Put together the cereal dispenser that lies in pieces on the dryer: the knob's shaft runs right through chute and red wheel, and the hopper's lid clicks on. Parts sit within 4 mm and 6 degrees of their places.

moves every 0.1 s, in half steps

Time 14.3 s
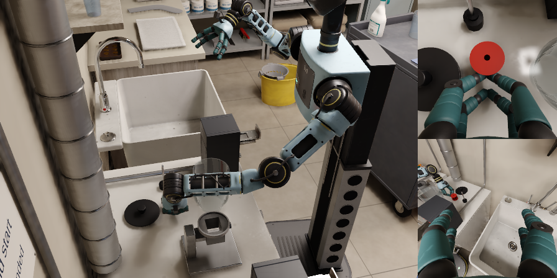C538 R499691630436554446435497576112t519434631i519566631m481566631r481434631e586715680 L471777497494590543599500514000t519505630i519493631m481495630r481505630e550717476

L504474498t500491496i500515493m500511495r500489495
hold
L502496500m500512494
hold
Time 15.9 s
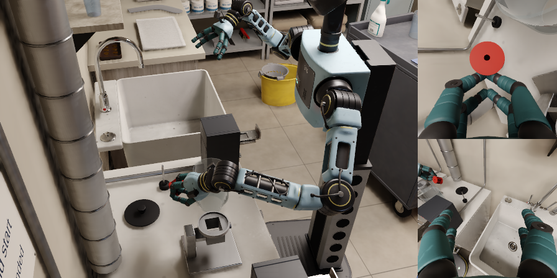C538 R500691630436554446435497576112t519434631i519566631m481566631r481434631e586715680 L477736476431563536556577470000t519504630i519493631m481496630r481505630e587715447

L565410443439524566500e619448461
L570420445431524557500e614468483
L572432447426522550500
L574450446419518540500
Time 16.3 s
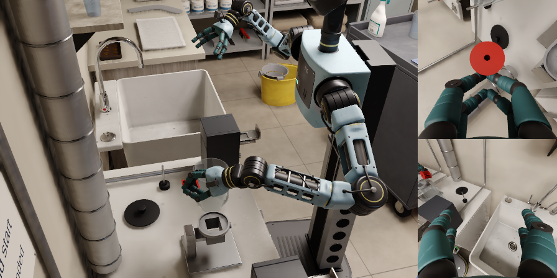C538 R500691630436554446435497576112t519434631i519566631m481566631r481434631e586715680 L488723467417550525524572436000t519504630i519493631m481496630r481505630e606709443

L574468446415514534500
L572490451410510521500
L565510457409504511500
L557532466410498499500
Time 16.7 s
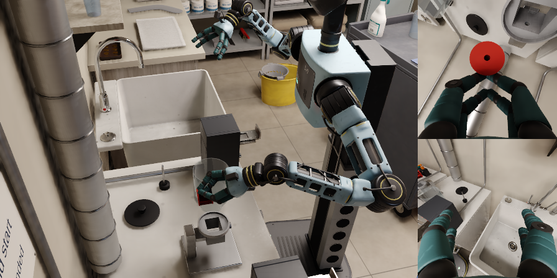C538 R500691630436554446435497576112t519434631i519566631m481566631r481434631e586715680 L499721460412547506512535407000t519504630i519493631m481496630r481505630e620712448

L546546473414490491500
L531558482435490489500
L519560487458490493500
L511556493480494494500
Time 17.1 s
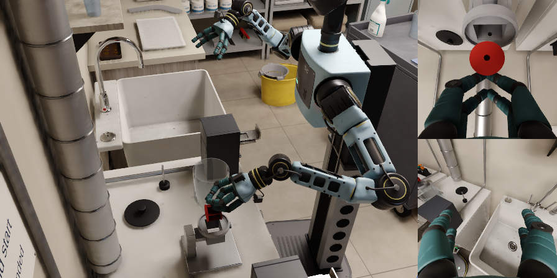C538 R500691630435554446435497576112t519434631i519566631m481566631r481434631e586715680 L504729456415550485518500402000t519504630i519493631m481496630r481505630e625713451

L506546496t500486493i500524486m500519489r500481489
Lt500492497i500516492m500511495r500489495
L502516500
L500506500m500511494
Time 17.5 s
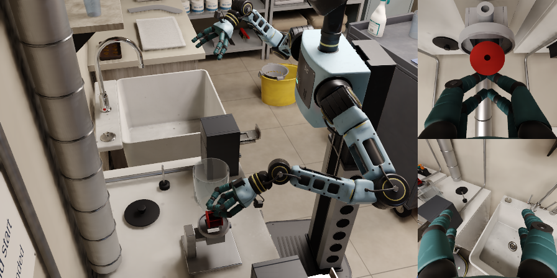C538 R500691630435554446435497576112t519434631i519566631m481566631r481434631e586715680 L504734456415550483519498402000t519505631i519493631m481495630r481506630e626715453

Lr500488494
hold
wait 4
L500506500
L498512500
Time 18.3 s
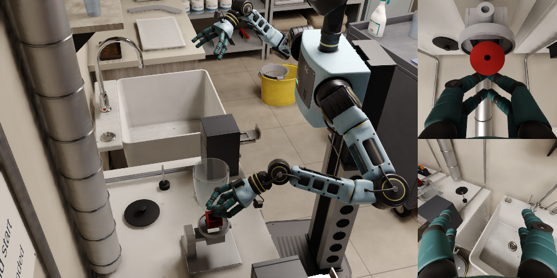C538 R500691630435554446435497576112t519434631i519566631m481566631r481434631e586715680 L504734456415550483519498402000t519505631i519493631m481495630r481506630e626715453

L498520500
L498524500
L500530500
L502534500
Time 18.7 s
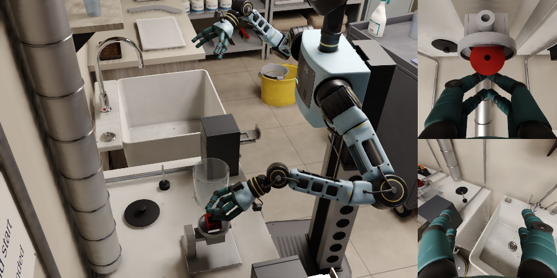C538 R500691630435554446435497576112t519434631i519566631m481566631r481434631e586715680 L504738456415550483519498402000t519505631i519493631m481495630r481506630e625716453

L502538500
L502538500
L502534500
L502528500
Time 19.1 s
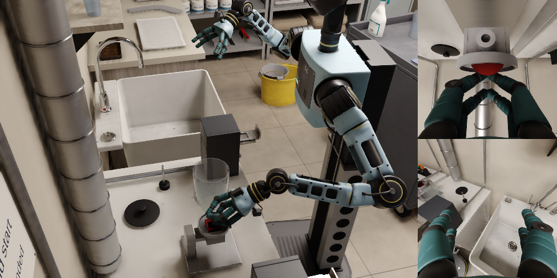C538 R500691630435554446435497576112t519434631i519566631m481566631r481434631e586715680 L504744456415550483519498402000t519505631i519493631m481495630r481506630e626718455

hold
L500510500
hold
hold
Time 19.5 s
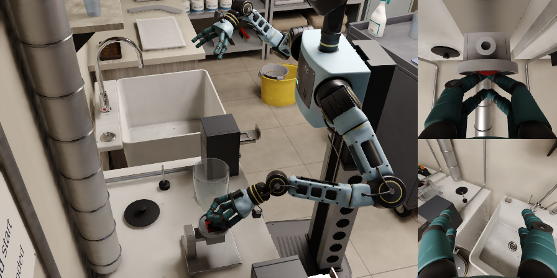C538 R500691630435554446435497576112t519434631i519566631m481566631r481434631e586715680 L504745456415550483519498402000t519505631i519493631m481495630r481506630e626719456

hold
Lt500495498i500508496m500506497r500494497
L502500500t500499500i500501500m500499500r500500501
Lt500502500i500498500m500498500r500502500
Lt500504500i500496500m500496500r500504500
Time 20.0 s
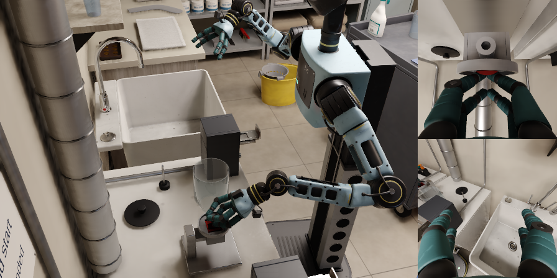C538 R500691630435554446435497576112t519434631i519566631m481566631r481434631e586715680 L504745456415550483519498402000t519506631i519491632m481493630r481507631e626718456

Lt500510499i500492499m500493500r500508499
Lr500507500
Lt500506500i500496500m500495501
Li500499500m500497501
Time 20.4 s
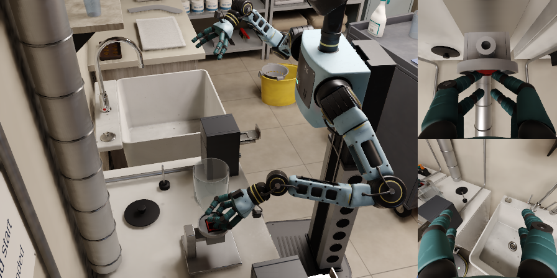C538 R500691630435554446435497576112t519434631i519566631m481566631r481434631e586715680 L504745456415550483519498402015t519516631i519484631m481487631r481514630e626718456

hold
Lr500501501
Lm500499500
hold
L500492500
L500478500
L506458500t500509500i500491500m500490500r500510500
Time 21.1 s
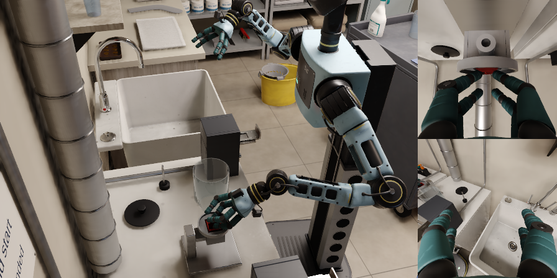C538 R500691630435554446435497576112t519434631i519566631m481566631r481434631e586715680 L504744456415550483519498402016t519516631i519484631m481485631r481516631e626718455

L516442503
L526436506
L530438506
L524452506498500502500
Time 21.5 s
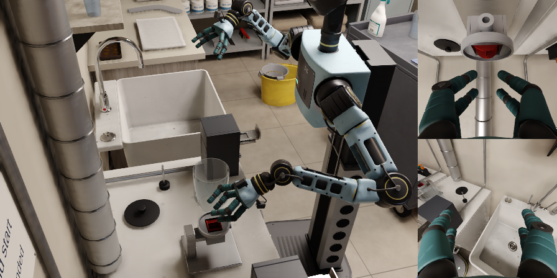C538 R500691630435554446435497576112t519434631i519566631m481566631r481434631e586715680 L507734457415550483519498402033t519525631i519475631m481475631r481525631e629714454

hold
L506490502
L502498500500500500500
hold
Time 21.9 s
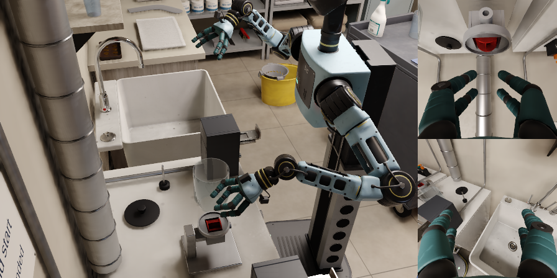C538 R500691630435554446435497576112t519434631i519566631m481566631r481434631e586715680 L509730457415550483519497402034t519525631i519475631m481475631r481526631e630714454

hold
hold
hold
B500499505
B500497515
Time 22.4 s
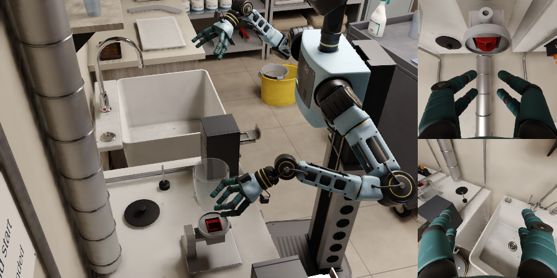C538 R499691630436554446434497575112t519434631i519566631m481566631r481434631e585715680 L509730457415550482519498402034t519525631i519475631m481475631r481526631e630713454

B500494526
B500491537
B500489546
B501487555
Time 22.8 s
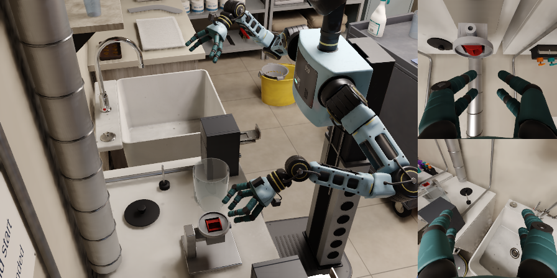C538 R493691622441554440427497569112t519434631i519566631m481566631r481434631e574715680 L520730450417550474529498404034t519525631i519475631m481475631r481526631e641713460

B501486563
B501484571
B501483576
L502502500 B502482580
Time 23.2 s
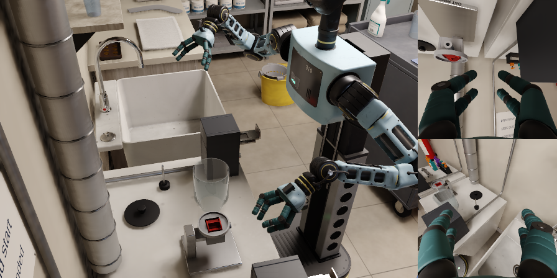C538 R484691606452554431417497555112t519434631i519566631m481566631r481434631e551715676 L539730442423550461544498410034t519525631i519475631m481475631r481526631e660713473

B502481582
B502481584
B501481584
B501482582
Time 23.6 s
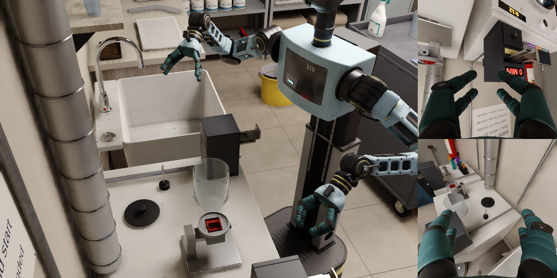C538 R476691579472554421405497531112t519434631i519566631m481566631r481434631e524715666 L573730435436550441566498425034t519525631i519475631m481475631r481526631e679713495

B501482578
B501483573
B501484568
B501486561
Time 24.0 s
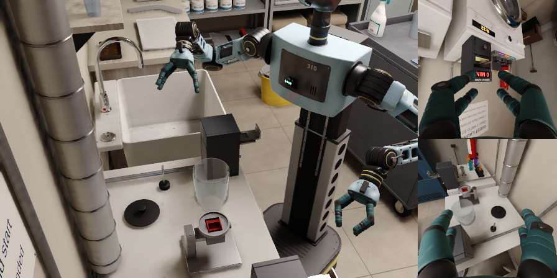C538 R475691557490554417401497510112t519434631i519566631m481566631r481434631e503715652 L600730437450550429581498441034t519525631i519475631m481475631r481526631e691713518

B501488552
B501491543
B500493533
B500495522
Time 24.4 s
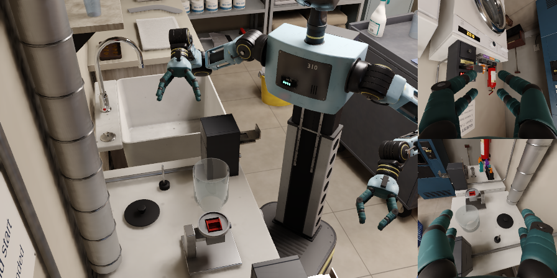C538 R476691543501554416400497497112t519434631i519566631m481566631r481434631e492715641 L616730440460550423588498452034t519525631i519475631m481475631r481526631e696713532

B500497510
hold
hold
hold
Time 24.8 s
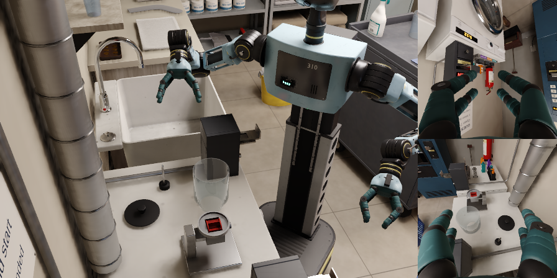C538 R476691541502554416400497495112t519434631i519566631m481566631r481434631e491715640 L618730441461550423589498454034t519525631i519475631m481475631r481526631e696713535

hold
hold
R490522501t500508500i500492500m500492500r500508500 L496494494509492509500t500508500i500492500m500492500r500508500
R480548500500500502500t500512500i500488500m500488500r500512500 L491486487519482519500t500513500i500487500m500487500r500513500
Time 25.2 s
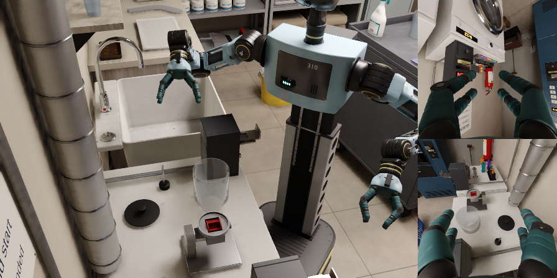C538 R476692541502554416400497495107t519439632i519562632m481562632r481438632e491715640 L618730441462551423590500456041t519529631i519472631m481472631r481529631e696713534

R462586503502500502500t500511500i500489500m500489500r500511500 L479478484535472535500
R451616506504498504500t500511499i500489499m500489499r500511499 L465476487547466546500
R443638514506494502500t500511500i500489500m500489500r500511500 L446476498558466557500
R444650520508492501500t500511500i500489500m500489500r500511500 L431478509564472561500
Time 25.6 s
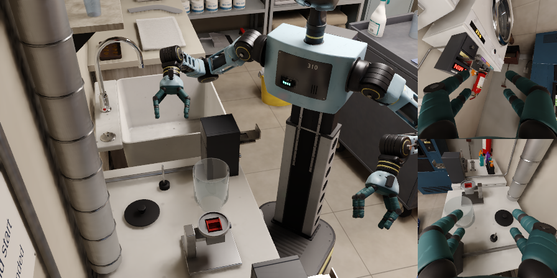C538 R468710542503556417400496493079t519453631i519548631m481548631r481452631e499722641 L612726439461560430591534477059t519538631i519463631m481462631r481538631e692716524

R446654524510490499500t500512500i500488500m500488500r500512500 L418480522567478563500
R450656524514488497500t500510500i500489500m500489500r500511500 L405480533569484563500
R454658521516488497500t500508499i500487499m500487499r500513499 L394480542573488562500
R459658513518488497500t500503500i500497500m500497500r500503500 L384476549576494560500
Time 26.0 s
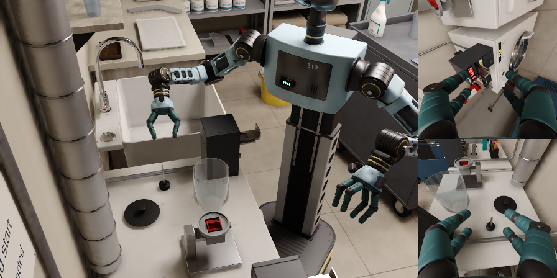C538 R460736546510561421401498486054t519465631i519535631m481535631r481465631e504726642 L596723445444567451574567507059t519538631i519462631m481462631r481538631e685718512

R466656497522488500500t500511499i500484498m500484498r500516498 L375474557578496556500
R475648482524488502500t500499500i500501500m500501500r500499500e475506464 L371472562580500552500
R486622473524492504500e475506458 L368472570583500546500
R494588469520494504500 L366470574585502541500
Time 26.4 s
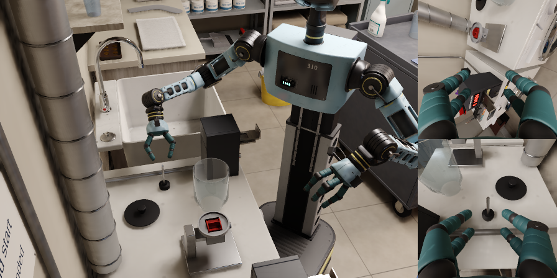C538 R456759543515570430402500480051t519466631i519533631m481533631r481467631e501727638 L575718455426564480553574541059t519538631i519462631m481462631r481538631e674721502

R500550478 L366472580590502533500e385534457
L367474584592502525500e376534464
L369480588593502515500
L371484588594500507500
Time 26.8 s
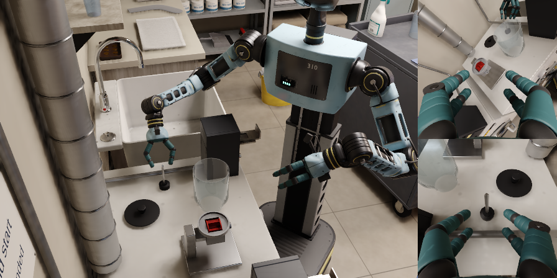C538 R456764541515573433402500479054t519465631i519535631m481535631r481465631e499727634 L553714469418556512545550574059t519538631i519462631m481462631r481538631e655726495

L375494587594498497500
L379504583595496487500
L386516578592492479500
L394524570586490473500
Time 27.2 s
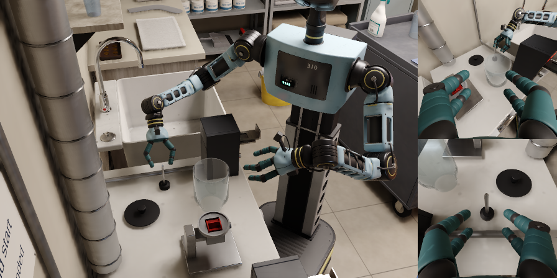C538 R456764541515573433402500479054t519465631i519535631m481535631r481465631e499727634 L534714482421549538544502590059t519538631i519462631m481462631r481538631e636728494

L415528558570488473500
L437526541554490476500
L464518525533492484500
L483510513
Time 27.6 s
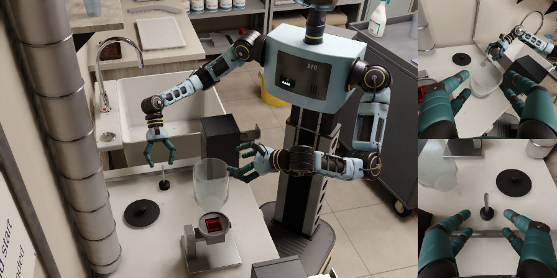C538 R456764541515573433402500479054t519465631i519535631m481535631r481465631e499727634 L523718489426547548538470588059t519538631i519462631m481462631r481538631e624728495

hold
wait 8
R504502500
hold
hold
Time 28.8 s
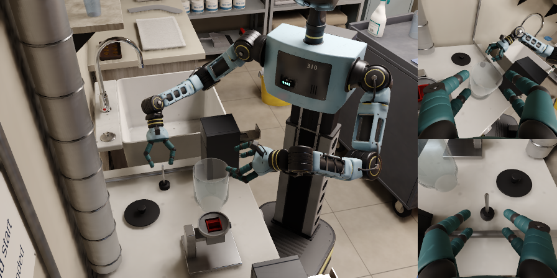C538 R456764541515573433402500479054t519465631i519535631m481535631r481465631e499727634 L523718489425546548537469588059t519538631i519462631m481462631r481538631e624728496

R505512490
R508524481
R511536467
R511544461
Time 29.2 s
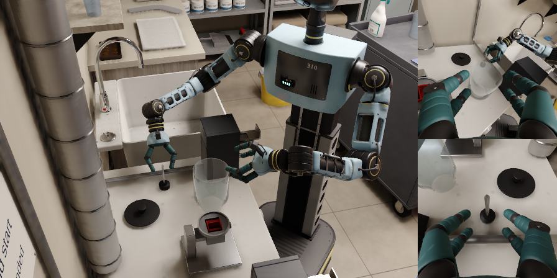C538 R457767538515573433402500479054t519465631i519535631m481535631r481465631e499728632 L523718489425546548537469588059t519538631i519462631m481462631r481538631e624728496

R513546457
R513546459
R511540465
R508532473
